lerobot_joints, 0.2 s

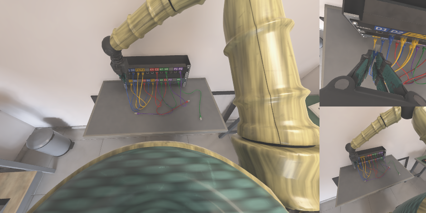R joints 125 -1 52 95 -65 -54 86, 713 188 188, 20 -2 -98, -13 -99 -1, 11. Torso joints 735. Base. Head -3 54. Camera 124 -4 674, 59 -3 -81, -5 -100 0
{"j1.pos": 125.1, "j2.pos": -0.5, "j3.pos": 52.2, "j4.pos": 95.4, "j5.pos": -64.6, "j6.pos": -54.1, "j7.pos": 86.4, "grip.pos": 10, "t1.pos": 735.0, "forward.pos": 0.0, "left.pos": 0.0, "turn_left.pos": 0.0, "pan.pos": -2.8, "tilt.pos": 53.9}

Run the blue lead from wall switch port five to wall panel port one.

{"j1.pos": 124.4, "j2.pos": -1.5, "j3.pos": 51.0, "j4.pos": 93.6, "j5.pos": -64.4, "j6.pos": -53.7, "j7.pos": 87.8, "grip.pos": 0, "t1.pos": 734.5, "forward.pos": 0.0, "left.pos": 0.0, "turn_left.pos": 0.0, "pan.pos": -2.7, "tilt.pos": 53.8}
